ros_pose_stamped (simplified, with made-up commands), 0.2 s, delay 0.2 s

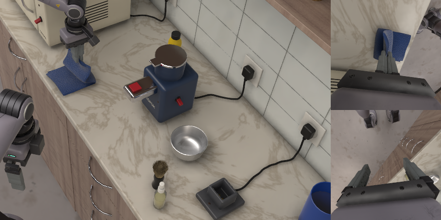R 341 7 291, 0 0 -100, 0 100 0, 94. L 275 571 97, -1 -1 -100, -71 -71 1, 5. Camera 694 -586 1277, -6 65 -76, 98 19 9
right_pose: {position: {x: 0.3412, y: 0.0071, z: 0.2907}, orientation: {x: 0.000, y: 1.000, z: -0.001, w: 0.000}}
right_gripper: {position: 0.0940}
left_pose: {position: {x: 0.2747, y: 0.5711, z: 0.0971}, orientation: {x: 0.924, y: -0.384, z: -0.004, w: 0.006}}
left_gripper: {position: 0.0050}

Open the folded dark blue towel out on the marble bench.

right_pose: {position: {x: 0.3413, y: 0.0072, z: 0.2907}, orientation: {x: 0.000, y: 1.000, z: -0.001, w: 0.000}}
left_pose: {position: {x: 0.3338, y: 0.6305, z: 0.0923}, orientation: {x: 0.923, y: -0.384, z: -0.005, w: 0.004}}
left_gripper: {position: 0.0000}
